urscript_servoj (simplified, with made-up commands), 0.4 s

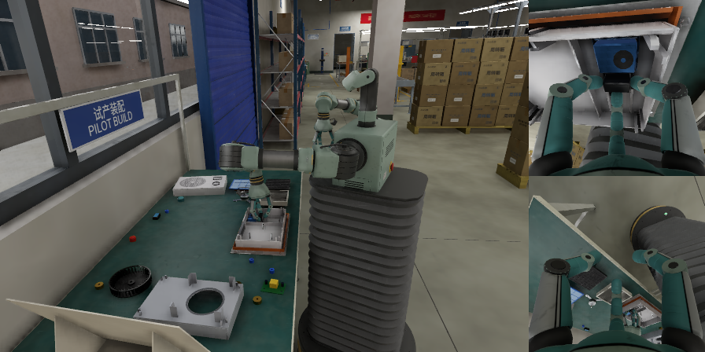R joints 105 75 -83 133 -119 129 65, 323 -344 1048, 0 0 -100, -63 78 0, 53, tips 0 -34 147, 30 17 147, -30 17 147. L joints 96 31 -116 111 -107 84 11, 405 145 855, -18 3 -98, 75 -65 -16, 29, tips 0 30 146, 26 -16 146, -6 -3 145. Torso joints 355. Base. Camera -269 1242 1545, 48 -80 -36, -86 -50 -3
right: servoj([1.8397, 1.3059, -1.4564, 2.3144, -2.0740, 2.2478, 1.1346])
right: rq_move(161)
right: set_thumb([0.000, -0.034, 0.147])
right: set_index([0.030, 0.017, 0.147])
right: set_middle([-0.030, 0.017, 0.147])
left: servoj([1.6799, 0.5417, -2.0279, 1.9314, -1.8681, 1.4638, 0.1852])
left: rq_move(202)
left: set_thumb([0.000, 0.030, 0.146])
left: set_index([0.026, -0.016, 0.146])
left: set_middle([-0.006, -0.003, 0.145])
set_torso([0.355])
set_base([0.000, 0.000, 0.0000])

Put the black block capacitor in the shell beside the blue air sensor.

right: servoj([1.8391, 1.3058, -1.4574, 2.3119, -2.0747, 2.2473, 1.1326])
left: servoj([1.6786, 0.5373, -2.0283, 1.9247, -1.8659, 1.4650, 0.1813])
left: rq_move(162)
left: set_thumb([0.000, 0.040, 0.147])
left: set_index([0.027, -0.016, 0.147])
left: set_middle([-0.026, -0.014, 0.147])
set_base([0.000, 0.000, -0.0002])
